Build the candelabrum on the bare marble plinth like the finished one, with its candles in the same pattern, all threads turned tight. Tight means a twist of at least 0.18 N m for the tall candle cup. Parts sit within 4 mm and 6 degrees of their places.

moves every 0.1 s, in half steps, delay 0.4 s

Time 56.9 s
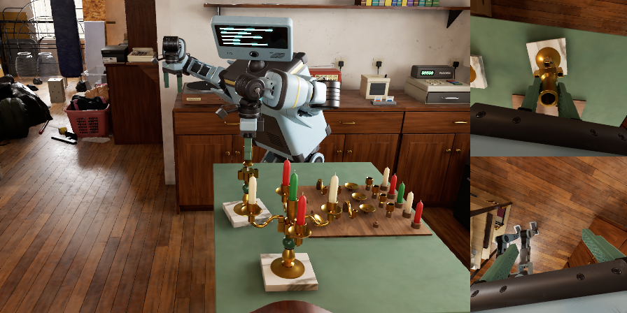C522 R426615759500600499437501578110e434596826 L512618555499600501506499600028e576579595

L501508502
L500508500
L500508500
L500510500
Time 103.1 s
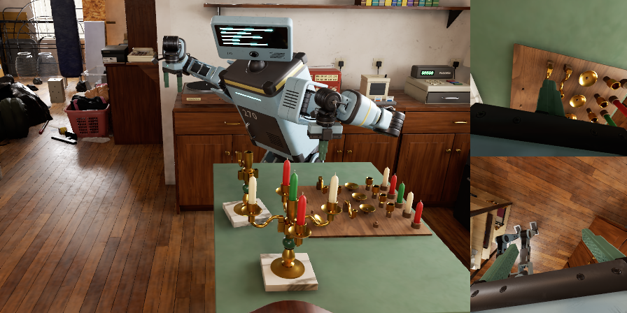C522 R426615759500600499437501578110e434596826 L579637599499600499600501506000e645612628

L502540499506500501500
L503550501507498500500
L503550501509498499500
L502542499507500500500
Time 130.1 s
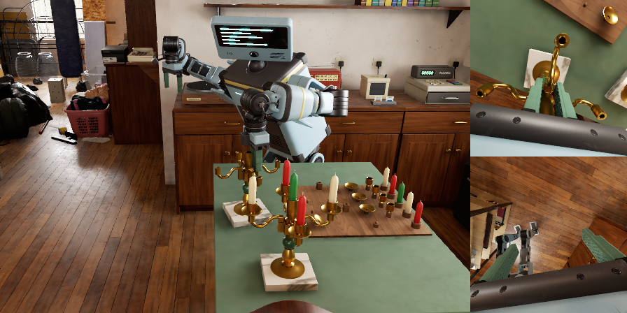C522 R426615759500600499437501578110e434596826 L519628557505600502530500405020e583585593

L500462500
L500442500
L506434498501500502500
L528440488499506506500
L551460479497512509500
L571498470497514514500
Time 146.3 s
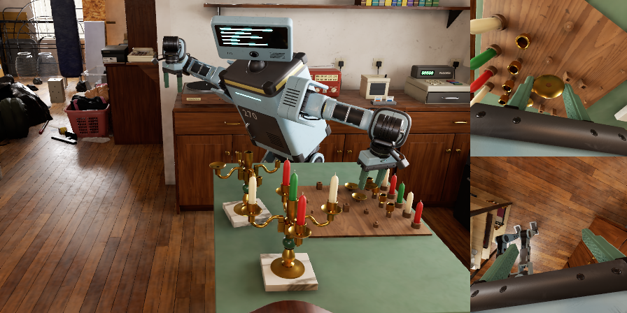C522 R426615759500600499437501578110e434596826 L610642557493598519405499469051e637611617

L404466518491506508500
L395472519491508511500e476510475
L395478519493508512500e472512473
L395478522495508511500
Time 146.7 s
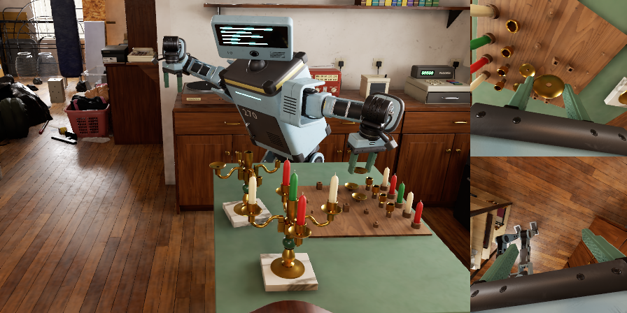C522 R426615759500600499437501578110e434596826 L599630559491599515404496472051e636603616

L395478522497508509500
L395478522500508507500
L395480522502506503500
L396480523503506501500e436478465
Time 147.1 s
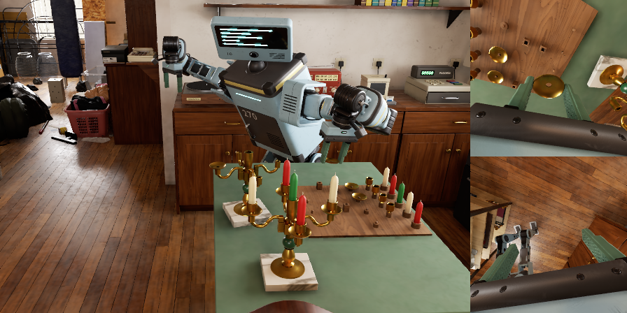C522 R426615759500600499437501578110e433596826 L576624563485598509403487478051e631604611

L397480522503508498500e430470467
L398478524504508495500e422468465
L400480523504506492500e415464470
L398480524505508489500e411450477
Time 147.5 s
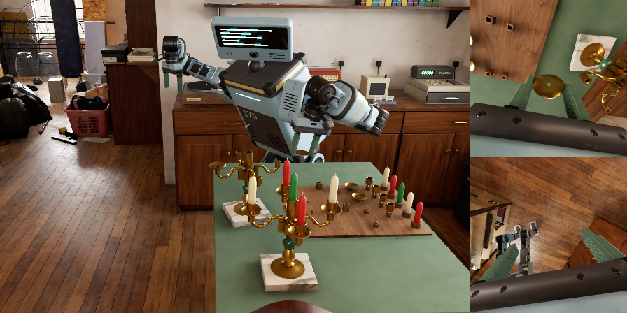C522 R426615759500600499437501578110e433596826 L553619568482598510403484483051e620603603

L398478524504508488500e404440485
L400478523502508489500e403436495
L408486520502506489500e410436505
L429508516502504492500e432460506
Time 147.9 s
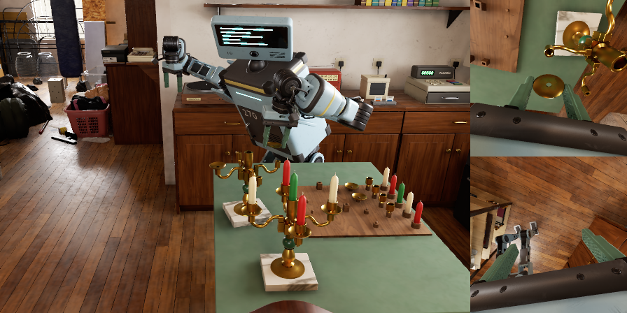C522 R426615759500600499437501578110e434596826 L531615573487598515401489488051e603595596

L452526510501504497500
L477536505
L494534502500500500500
L500530500
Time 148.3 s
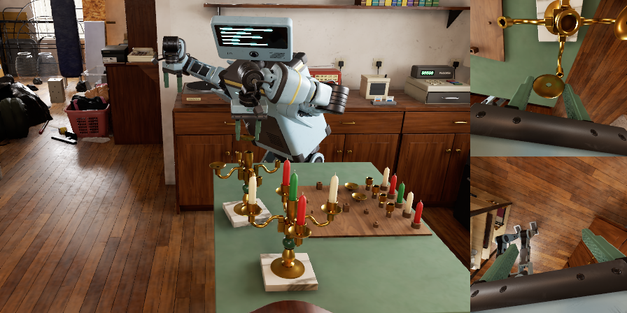C522 R426615759500600499437501578110e434596826 L512611578497598517400498493051e582582594

L500522500
L500512500
hold
hold
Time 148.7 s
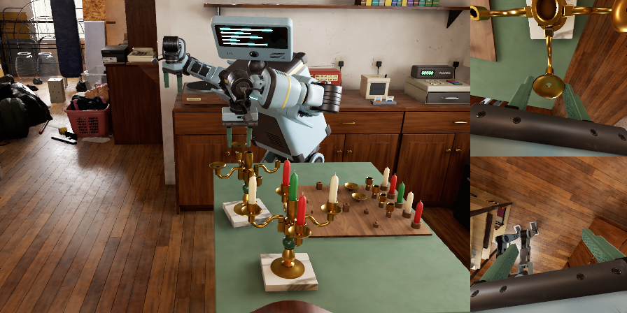C522 R426615759500600499437501578110e434596826 L505618579499598518400500495051e577581594

L500502500
L500506500
L502508499499500498500
L502508499
L500508500
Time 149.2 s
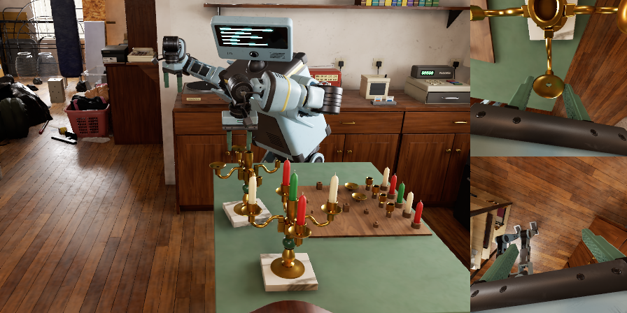C522 R426615759500600499437501578110e434596826 L505621579499598517400500494051e578583594

L499508498
hold
hold
L500500500
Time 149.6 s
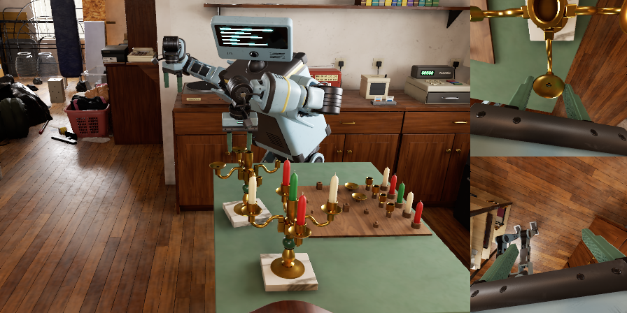C522 R426615759500600499437501578110e434596826 L505622579499599517400500495051e578583594

hold
L500500500502500499515
hold
hold
hold
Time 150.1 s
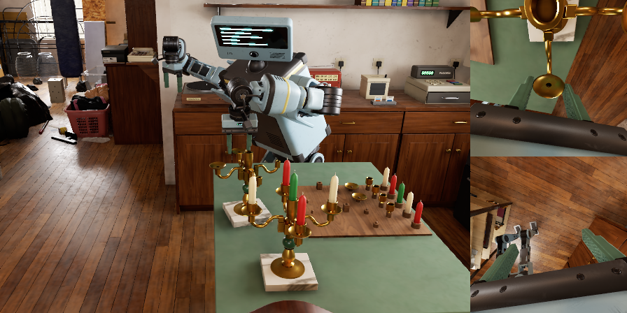C522 R426615759500600499437501578110e434596826 L505623579499599517400500494051e578583593

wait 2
L500482500
L500462500
L506442501498500501500
L516438499496498501500
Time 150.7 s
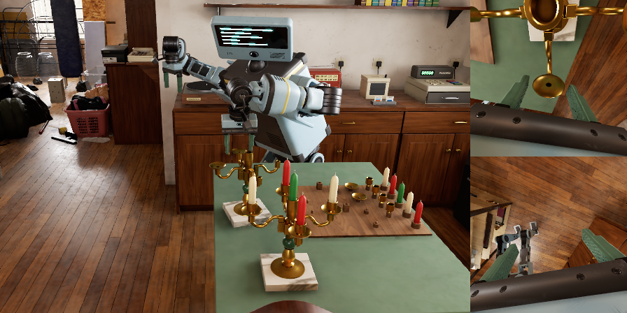C522 R426615759500600499437501578110e434596826 L505623579500598518400501494066e577583593

L545460499492494498500e543478510
L575492498487490499500
L592522497486488500500
L598540495484486498500
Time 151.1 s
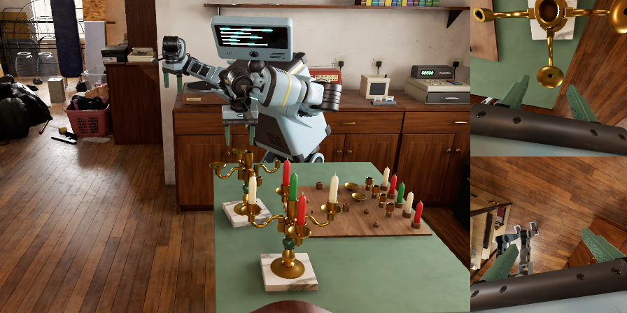C522 R426615759500600499437501578110e434596826 L506614579499599517400500494066e577580594

L596546497483486497500
L594544498483488497500
L594544498483488497500
L597544498483488497500
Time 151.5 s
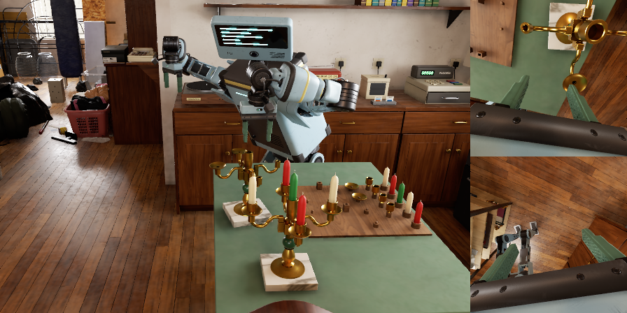C522 R426615759500600499437501578110e434596826 L523614578499600507401500486066e591580596

L599546497482488495500
L597546498484486494500
L597544498484486494500
L596544497484488494500e564574554
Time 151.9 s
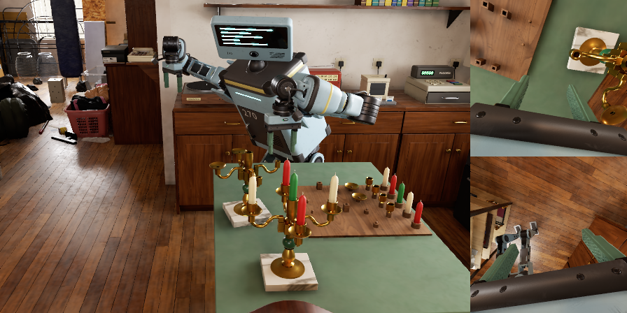C522 R426615759500600499437501578110e434596826 L543624578501600494403499477066e611592600

L596544497484488494500e560568561
L597544498484486494500e558558570
L597544498484488494500e559538578
L600544499486488493500e563514588
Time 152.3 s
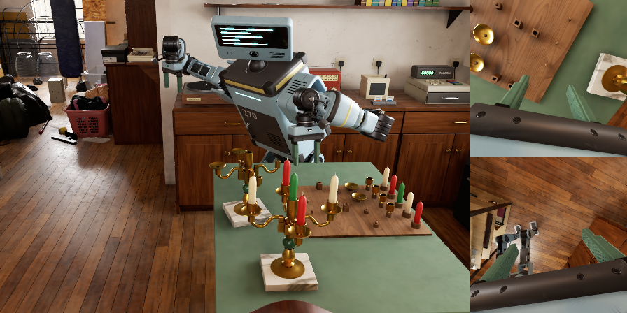C522 R426615759500600499437501578110e434596826 L565634577506598481406499467066e627609608

L600542499486486493500e562496593
L597542498483486492500e556480595
L587540498486490493500e542488585
L574538499488492493500e527502571
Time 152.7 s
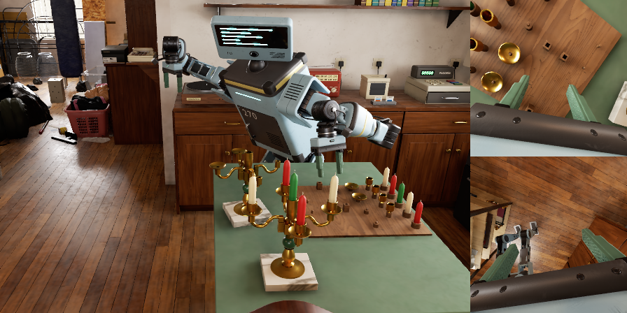C522 R426615759500600499437501578110e434596826 L586644576512595470409499458066e640622624

L545536499492494496500
L519530500
L504516499
hold
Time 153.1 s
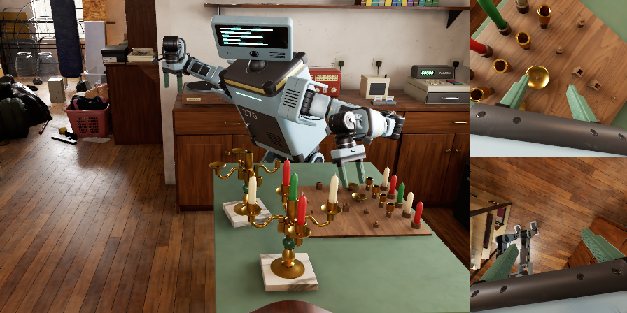C522 R426615759500600499437501578110e434596826 L607653576520590462413499450066e652620644

hold
L498514501
L498530501500498500500
L501532502
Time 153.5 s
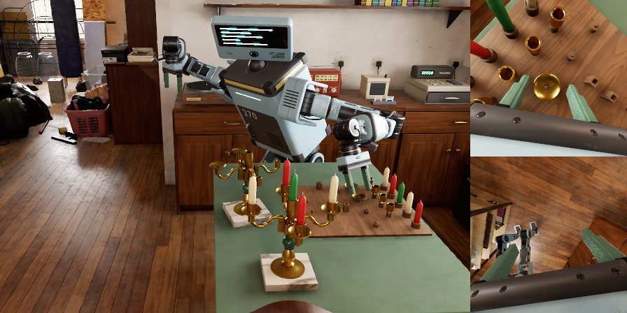C522 R426615759500600499437501578110e434596826 L611658576523589460414499448066e654621650

L501524502
hold
L500504500
hold
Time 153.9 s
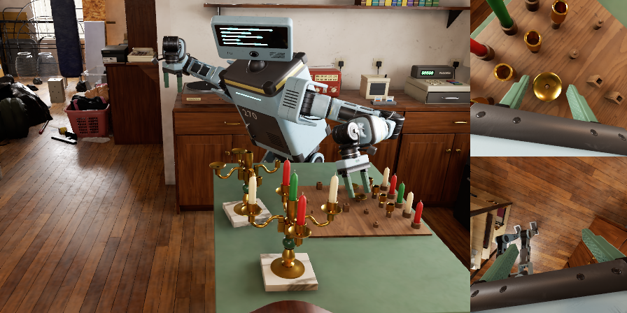C522 R426615759500600499437501578110e434596826 L611662576523589460415499448066e654621650

L500500500500500500460
L500500500500500500460
L500500500500500500460
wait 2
L500500500500500500460
L500500500500500500460
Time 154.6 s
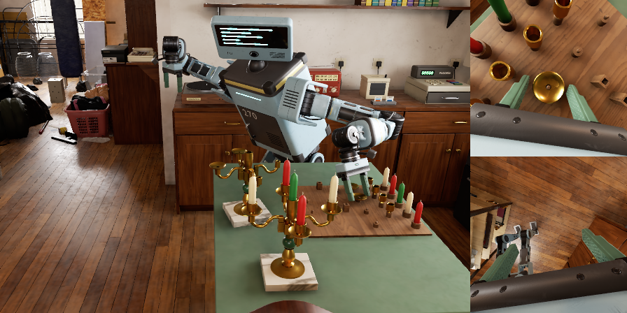C522 R426615759500600499437501578110e434596826 L611664576523589461415499448066e654622651

L500500500500500500490
L500500500500500500490
L500500500500500500490
hold
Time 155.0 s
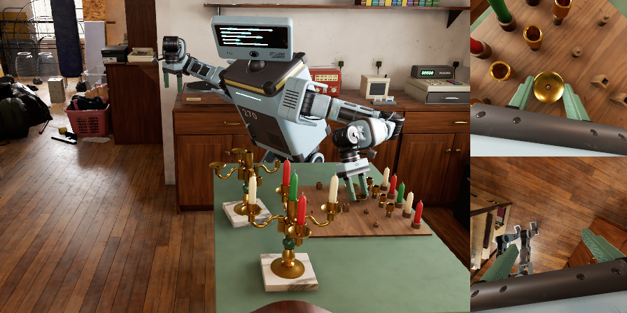C522 R426615759500600499437501578110e434596826 L611664576523589461415499448049e654622651

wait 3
L500480500
L497460499
L489446495500502500500
L477436487500504500500
L451442473500508500500
L426452460501512502500
L411460453501514502500
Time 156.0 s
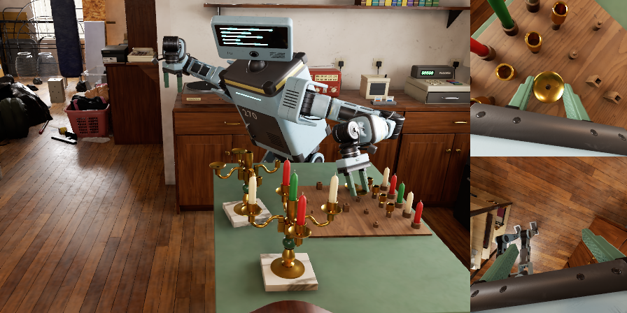C522 R426615759500600499437501578110e434596826 L611659576523589460415499448049e654621650

L407464454500516500500
L407466454500516500500
L409464452501516502500
L406464452501516502500
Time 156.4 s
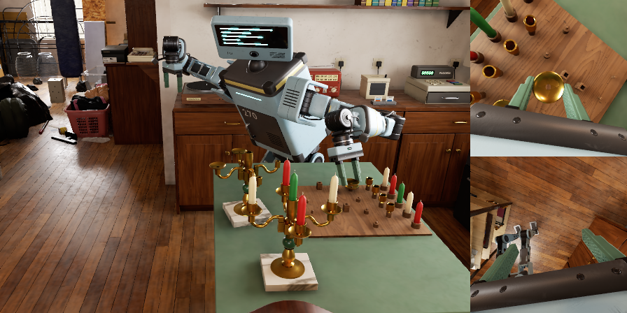C522 R426615759500600499437501578110e434596826 L598647570519589459411498454049e650618638

L406464452498514501500
L406464452498516501500
L409464452501516502500
L410466454501516502500
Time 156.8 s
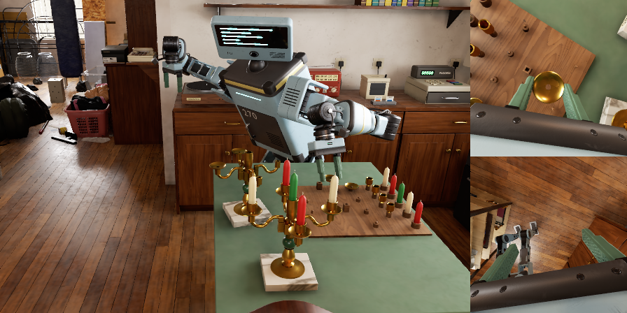C522 R426615759500600499437501578110e434596826 L578639559514590458406498465049e638612619

L407464454499516503500
L407464454500514500500e419470460
L409464452500514500500e412474465
L408466451500516500500e412476472
